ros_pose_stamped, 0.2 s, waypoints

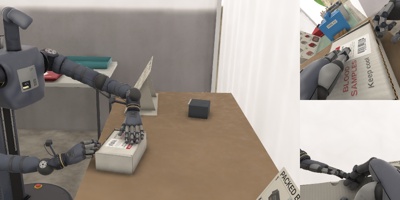R 590 -143 837, 53 82 -20, 60 -20 77, 19, tips 16 30 124, 24 64 125, 6 63 126, -10 40 66, -22 39 60. L 681 -14 831, 3 -17 -99, -44 88 -16, 30, tips 56 -104 75, 27 -143 97, 4 -154 101, -18 -145 98, -40 -123 85. Base. Camera 1311 -1272 1516, -37 87 -33, 92 39 1
right_pose: {position: {x: 0.5897, y: -0.1434, z: 0.8367}, orientation: {x: -0.448, y: -0.633, z: -0.630, w: 0.028}}
right_gripper: {position: 0.0188}
right_thumb: {thumb_x: 0.0155, thumb_y: 0.0296, thumb_z: 0.1244}
right_index: {index_x: 0.0237, index_y: 0.0636, index_z: 0.1251}
right_middle: {middle_x: 0.0063, middle_y: 0.0631, middle_z: 0.1256}
right_ring: {ring_x: -0.0100, ring_y: 0.0403, ring_z: 0.0657}
right_little: {little_x: -0.0215, little_y: 0.0388, little_z: 0.0596}
left_pose: {position: {x: 0.6805, y: -0.0138, z: 0.8311}, orientation: {x: 0.228, y: -0.970, z: 0.085, w: 0.006}}
left_gripper: {position: 0.0302}
left_thumb: {thumb_x: 0.0556, thumb_y: -0.1037, thumb_z: 0.0745}
left_index: {index_x: 0.0269, index_y: -0.1435, index_z: 0.0968}
left_middle: {middle_x: 0.0042, middle_y: -0.1544, middle_z: 0.1007}
left_ring: {ring_x: -0.0178, ring_y: -0.1448, ring_z: 0.0976}
left_little: {little_x: -0.0403, little_y: -0.1229, little_z: 0.0848}
base: {forward: 0.0000, left: 0.0000, turn_left: 0.000}

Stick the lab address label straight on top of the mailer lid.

right_pose: {position: {x: 0.5916, y: -0.1435, z: 0.8353}, orientation: {x: -0.449, y: -0.633, z: -0.630, w: 0.029}}
right_gripper: {position: 0.0191}
right_thumb: {thumb_x: 0.0161, thumb_y: 0.0288, thumb_z: 0.1246}
right_index: {index_x: 0.0238, index_y: 0.0637, index_z: 0.1251}
right_middle: {middle_x: 0.0063, middle_y: 0.0641, middle_z: 0.1246}
right_ring: {ring_x: -0.0100, ring_y: 0.0405, ring_z: 0.0649}
right_little: {little_x: -0.0213, little_y: 0.0388, little_z: 0.0596}
left_pose: {position: {x: 0.6787, y: -0.0105, z: 0.8187}, orientation: {x: 0.229, y: -0.972, z: 0.058, w: 0.019}}
left_gripper: {position: 0.0152}
left_thumb: {thumb_x: 0.0555, thumb_y: -0.1036, thumb_z: 0.0743}
left_index: {index_x: 0.0268, index_y: -0.1426, index_z: 0.0975}
left_middle: {middle_x: 0.0041, middle_y: -0.1403, middle_z: 0.1136}
left_ring: {ring_x: -0.0158, ring_y: -0.1377, ring_z: 0.1048}
left_little: {little_x: -0.0403, little_y: -0.1229, little_z: 0.0849}
